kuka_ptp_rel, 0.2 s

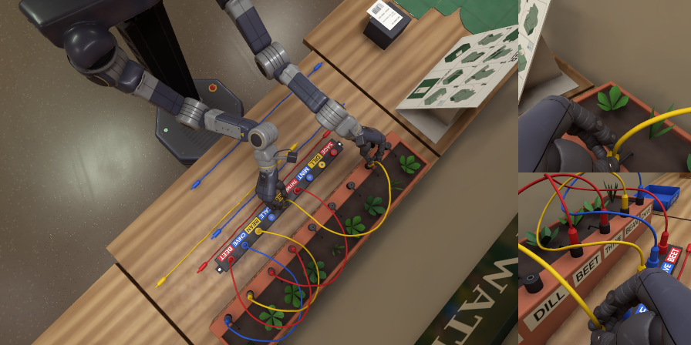R joints -27 48 10 68 -47 -79 99, 682 -105 938, 62 17 -77, 28 -96 1, 0, tips 15 40 124, 24 50 124, 6 59 127, -10 42 56, -22 41 51. L joints -7 68 -8 42 -25 -68 92, 789 172 993, 58 -24 -78, -40 -91 -2, 0, tips 16 -41 123, 27 -54 126, 5 -58 127, -10 -43 56, -22 -42 51. Torso joints 534. Base. Camera 690 -253 1932, -13 16 -98, 71 70 2

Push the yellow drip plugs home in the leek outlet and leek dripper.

R: PTP_REL {A1 0.05, A2 0.59, A3 -0.06, A4 -1.08, A5 -0.12, A6 0.27, A7 0.39}
L: PTP_REL {A1 -0.37, A2 0.65, A3 -0.09, A4 -1.29, A5 -0.21, A6 0.38, A7 0.59}
L: GRIP(0.0)
L: SET_thumb({thumb_x -1.0, thumb_y 4.5, thumb_z 3.3})
L: SET_index({index_x 0.6, index_y -2.0, index_z 2.1})
L: SET_middle({middle_x 0.1, middle_y -2.9, middle_z 1.6})
L: SET_ring({ring_x 0.1, ring_y 0.1, ring_z 2.3})
SET_base({forward -0.3, left 0.1, turn_left 0.01})
